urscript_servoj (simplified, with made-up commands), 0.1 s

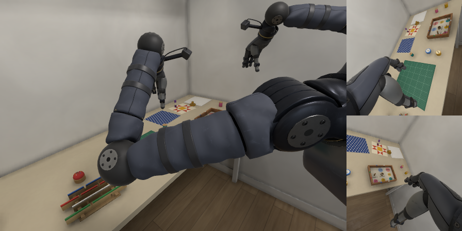R joints 113 10 -88 82 -104 88 -108, 577 40 402, 0 0 -100, 100 0 0, 96, tips 15 -12 123, 21 106 124, 4 106 125, -13 107 122, -28 104 102. L joints 8 70 31 119 74 -100 19, 418 452 331, 0 0 -100, -100 -3 0, 84, tips 15 4 124, 24 -93 126, 6 -97 125, -9 -40 67, -21 -39 60. Torso joints 710. Base. Camera -184 430 542, 91 -3 -42, -6 -100 -6
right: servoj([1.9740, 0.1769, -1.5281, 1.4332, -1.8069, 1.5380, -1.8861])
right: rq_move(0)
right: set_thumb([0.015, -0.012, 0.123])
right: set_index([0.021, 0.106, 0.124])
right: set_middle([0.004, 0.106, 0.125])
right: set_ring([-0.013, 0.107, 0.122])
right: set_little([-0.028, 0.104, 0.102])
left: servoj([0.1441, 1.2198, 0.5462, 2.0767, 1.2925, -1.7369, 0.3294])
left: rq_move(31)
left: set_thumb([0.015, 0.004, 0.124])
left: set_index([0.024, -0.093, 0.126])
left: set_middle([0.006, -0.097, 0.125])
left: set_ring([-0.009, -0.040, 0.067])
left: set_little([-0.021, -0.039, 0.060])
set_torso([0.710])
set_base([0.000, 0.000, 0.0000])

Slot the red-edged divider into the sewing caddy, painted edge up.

right: servoj([1.9745, 0.1760, -1.5279, 1.4329, -1.8068, 1.5386, -1.8858])
left: servoj([0.0425, 1.0974, 0.6937, 2.0686, 1.1704, -1.7824, 0.2516])
left: rq_move(80)
left: set_thumb([0.015, -0.008, 0.124])
left: set_index([0.024, -0.083, 0.126])
left: set_middle([0.006, -0.085, 0.125])
left: set_ring([-0.010, -0.040, 0.066])
